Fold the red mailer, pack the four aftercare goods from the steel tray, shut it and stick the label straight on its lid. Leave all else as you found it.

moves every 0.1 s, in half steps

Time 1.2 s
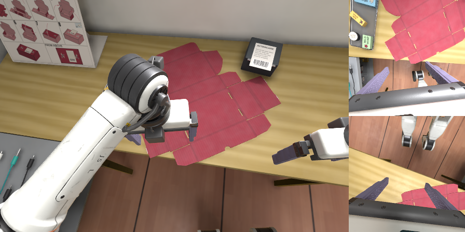C566 R573624274500600500400500496128e644567249 L486618287500600500600500504128e443563226

hold
B501500504
B503500513
B506500525
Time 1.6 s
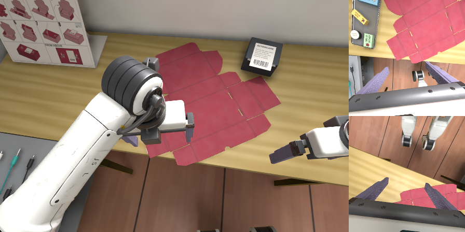C566 R571624275499600500400499493128e643567251 L483618286500600500600500507128e442563225

R498500501 B509500538
L497500499 B511501549
R498500501 B513501558
R497500499 L497500499 B515501566
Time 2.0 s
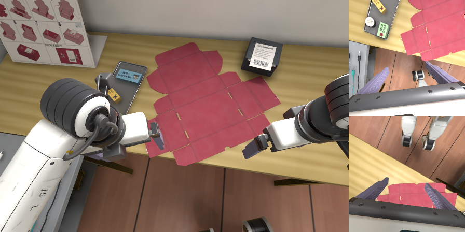C566 R552624281500600500403500478128e629567267 L464618278500600500597500523128e434563213

B517501572
B517501575
R498500501 B517501575
L499500498 B517501574
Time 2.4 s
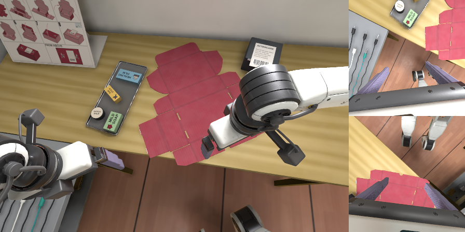C566 R528624284500600500409500459128e603567288 L442618264500600500591500542128e425563191

B516501570
B515501565
B513501557
B511501547
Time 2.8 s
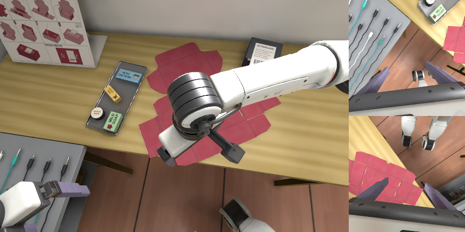C566 R501624282500600500420500440128e576567301 L422618243500600500580500560128e422563171

R502500499 L501500502 B508500536
R503500501 B505500525
B502500512
R503500501 L503500501 B502500498
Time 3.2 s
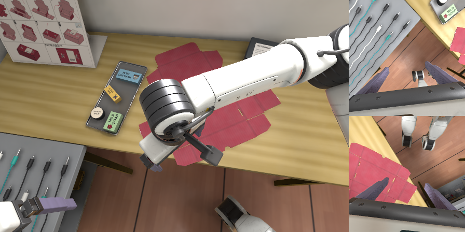C566 R494624281500600500424500435128e565567305 L417618237500600500576500565128e422563163

B505500484
L501500504 B509500472
R501500502 L499500504 B513499460
B516499449
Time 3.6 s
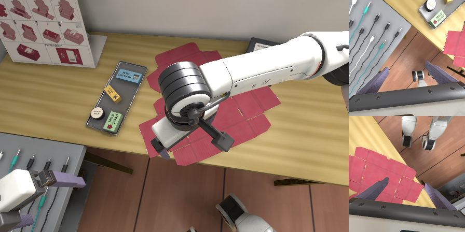C566 R502624289500600500418500443128e572567306 L421618253500600500582500558128e418563176

L503500503 B519499440
B521499433
B523499428
R503500501 B523498426
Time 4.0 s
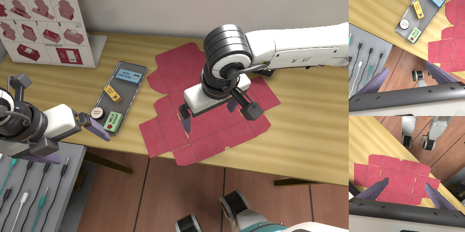C566 R519624304500600500408500461128e591567306 L432618287500600500592500539128e414563210

B523498426
B522498428
B521499433
B519499440
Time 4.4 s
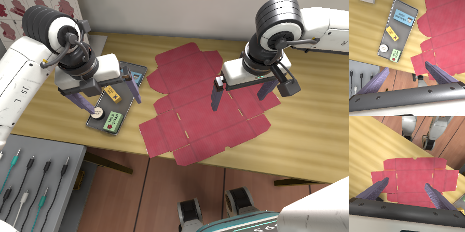C566 R540624316499600500402499482128e612567302 L452618317500600500598500519128e417563247

B516499449
R498500501 B512500460
B508500473
R497500499 L497500497 B504500486
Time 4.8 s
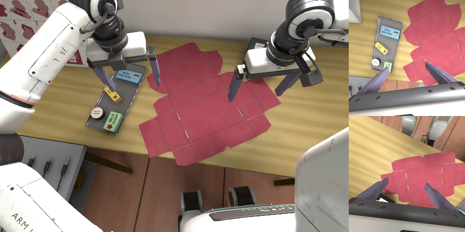C566 R551624320499600500400499492128e622567298 L463618330500600500600500508128e423563268

R497500499 L497500497
hold
hold
hold
hold
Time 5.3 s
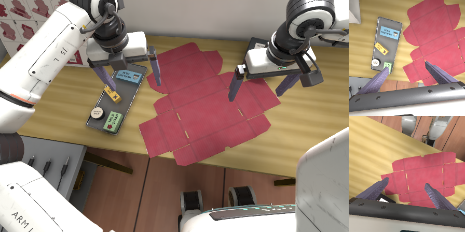C566 R551624320500600500400500493128e622567298 L463618330500600500600500508128e423563268

R496510508500532500460 L512512498500462500460
R493520515500562500460 L523526494500424500460
R490526519500574500460 L530532493500412500460
R490524519500574500460 L530530493500412500500e506496504
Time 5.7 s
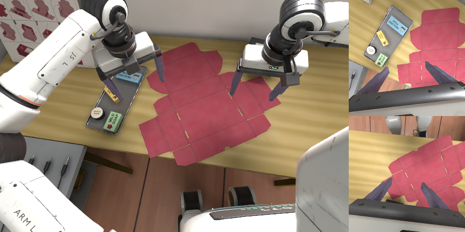C566 R550628323500600500404500530092e621567298 L467623329500600500587500550120e423564269

R492524518500574500460 L529528492500412500460e508492504
R492524518501574502460 L529526492499410498460e506496504
R490524519503574501460 L528528494499410498460e507498506
R490524521502574499460 L528530494500410500460e509496507
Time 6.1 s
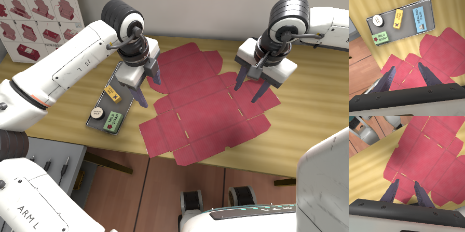C566 R548633327500600500435500576046e618568299 L474629328500600500536500593069e425563271

R492524518500574500460 L529530492500412500460e509496507
R492524518500574500475 L529528492500412500460e509496507
R492524518499574503500 L528528494499410496471e509498507
R492524518495574504500 L526526495498410494500
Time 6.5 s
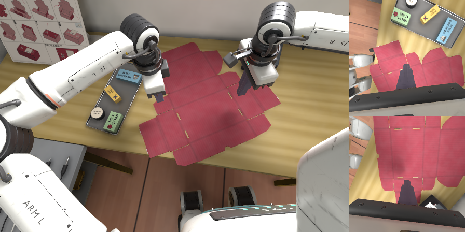C566 R546638331499600500486500599000e615569301 L480636326501600499470501595000e428562272

R491522516493574505500 L525526493497410492500
R491522516493574505500 L525526493497412492500
R493522515492574503500e494504502 L525526493497412492500
R492522518492574503500e492504503 L528526494497410492500
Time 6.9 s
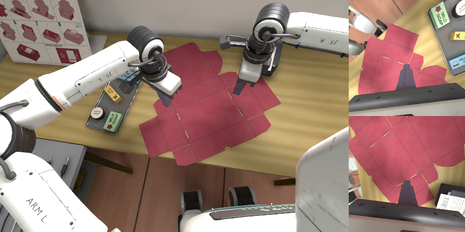C566 R544643334495600495541507591000e613571302 L485641324506600499417506556000e428562273

R492522518495572504500e500504500 L526526495497410491500
R493524515495572504500 L525528493495412491500e504492499
R493522515495574504500 L523528494495412493500
R492528514493570505500 L524530496498416494500
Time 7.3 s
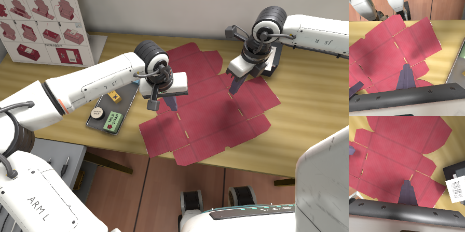C566 R543648338489599495583512555000e613572302 L491647323512599502401512492000e429561273

R494550513494544502500 L521554494498442494500
R494568513498518501500 L519574495499470496500
R495560508 L511566496
R500538500502502499500 L503540501500500500500
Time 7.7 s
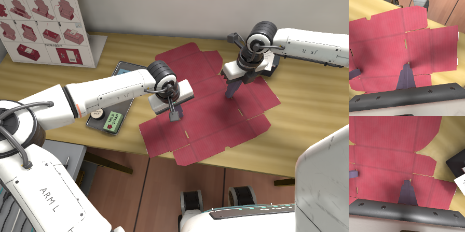C566 R541661341487599494592514536000e611579303 L495661322513599505408514464000e431565277

R498518482502516499500 L489518510500516500500
R495516463500532500500 L476516522500532500500
R490516444496538499500 L467516531501540502500
R488516443494536500500 L464516535501540502500
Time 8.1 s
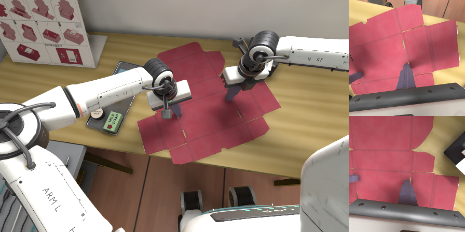C566 R541661336486599501598513517000e614576302 L493661324515599502403515482000e430568277

R491508457494522500500 L471508525503526503500
R496496476 L478494516
R498472490 L486470509
R499448498 L495450504e500470489
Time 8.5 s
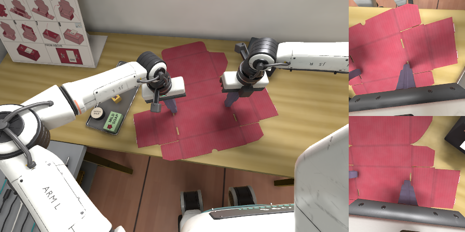C566 R539658331486599500599514508000e615574302 L489658328514599501401514492000e429568276

R499460498 L500460500
R500486500
L500500500
R500500500
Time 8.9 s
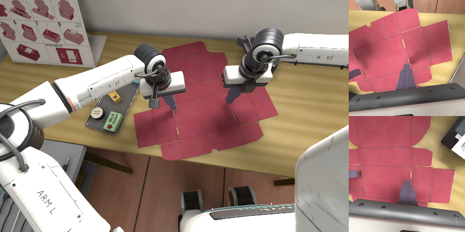C566 R539653331486599499599514508000e616572301 L489653327514599501401514493000e429565275

R499504498 L500504500
R500528500 L500528500
R500550500 L500550500
R500548500 L500548500
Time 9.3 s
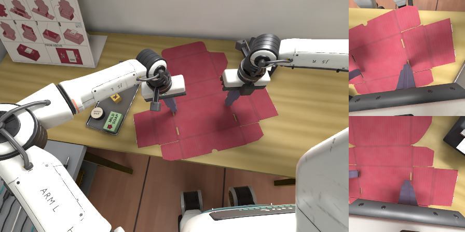C566 R539659331486599499599514508000e615574302 L489659327514599501401514493000e430568277

R500532500500502500500 L500532500
R501518496500504500500 L501520502500502500500
R501520491498506501500 L501520502497506499500
R501518480497510499500 L501520504497512499500
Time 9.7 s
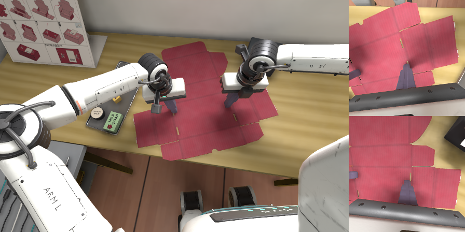C566 R539661331486599501599514505000e616575302 L489661327513599501401514495000e430569277

R502518470496516499500 L501520504499516498500
R503520461494514500500e506496498 L502520506499516498500
R501520463493510498500e506496498 L503518508500514500500
R502514471493506498500e500500500 L503514508
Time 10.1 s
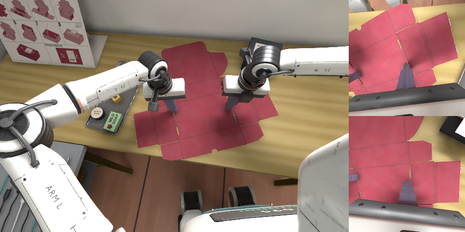C566 R540660328486599504599514496000e617573301 L489661327513599499401513504000e431569278

R508506486494500496500e502500499 L496504512502502499500
R540482541494486483500e487490500 L462482529502488512500
R571460589496476472500 L425460545503476525500
R551462569499480481500 L446464528501480519500
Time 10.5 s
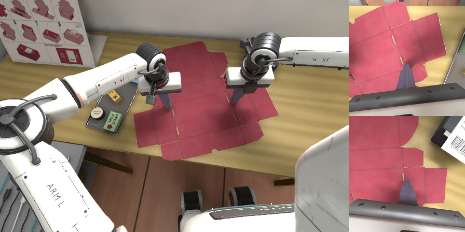C566 R548657336497600500600503504000e614571301 L481657332504600500400504496000e432566278

R518484521 L482484509501492508500
hold
R501500502
R502502506499500498500 L496502499
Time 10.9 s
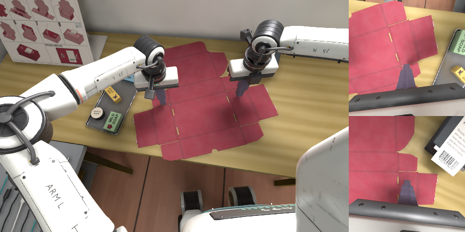C566 R550655339500600500600500508000e613571301 L479655334500600500400500492000e433565278

R513502523499494498500 L477502500500494500500
R524504542500488500500 L456504501500488500500
R532506552500486500500 L448506502500484500500
R532508552500484500500 L449508500500484500500
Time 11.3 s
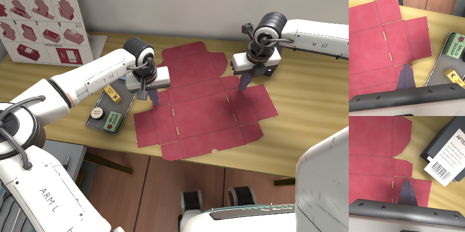C566 R555655347500600500599500515000e613573302 L471655334500600500401500485000e429566276

R528518547500488500500 L455518499500488500500
R524528536500494500500 L466528500500494500500
R512532521 L483532500
R500530506 L498530501e498522505
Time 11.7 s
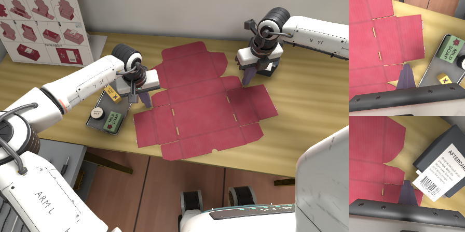C566 R560661354500600499598500521000e612578303 L464661334500600500402500479000e426569274

R491516499 L510516503e500518506
R486506497 L514508503
R483506495 L519508506
R483506494 L521508505
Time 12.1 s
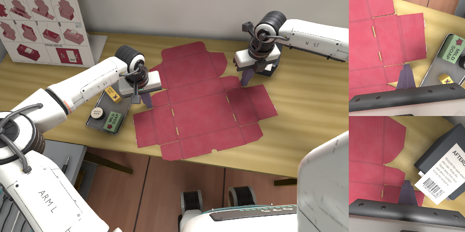C566 R559662354501600500598499520000e611578303 L465662334499600500402499479000e426571275

hold
R483506495499498503500
hold
hold
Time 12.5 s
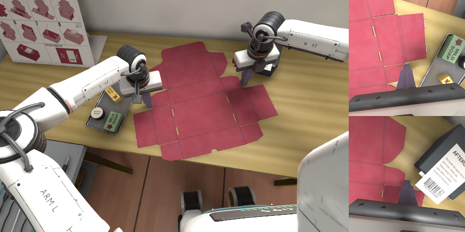C566 R558662354502600500598498520000e610578304 L465662334498600499402498479000e427571275

R487504494 L514504503
R490500495 L512500504
R492496495 L512496504
R492490495 L512490504
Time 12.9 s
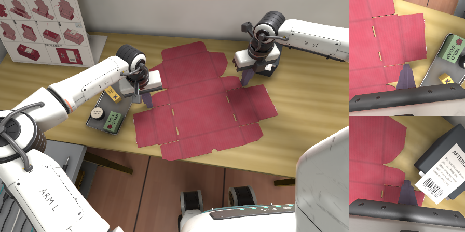C566 R559661354502600500598498521000e611578303 L465661334498600499402498479000e427571275

R487474494 L514474503
R481460494 L518458504
R469450492 L528448507
R462452490 L534452507
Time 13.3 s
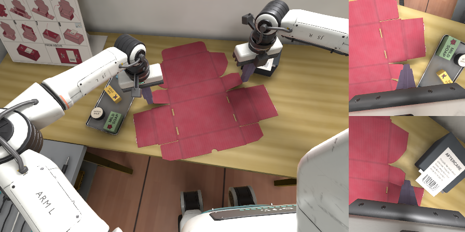C566 R556652354502600500598498520000e610574303 L468652335499600500402499479000e427568275

R481482494 L518484504
R506520500 L493520498
R520544503 L479542495
R520548503 L476546494
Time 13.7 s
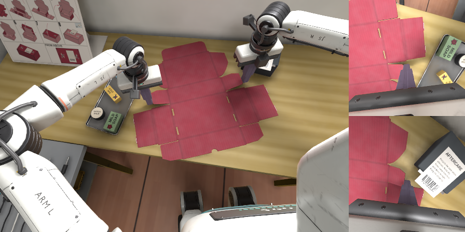C566 R558656354501600500598499521000e611575303 L465656334500600500402500479000e426569274

R509538501 L490536497
R495520498 L507520502
R482486496 L519488506
R472458493 L525458506
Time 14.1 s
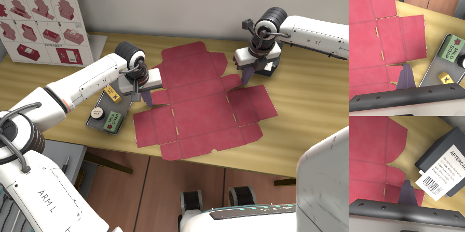C566 R557657354501600500598499520000e611577303 L466658334499600500402499479000e426570275

R454446489 L546444511e525468510
R439452486 L561450514
R425474482498498511500 L570474517501500491500
R424500483496500518500 L570498517503500484500
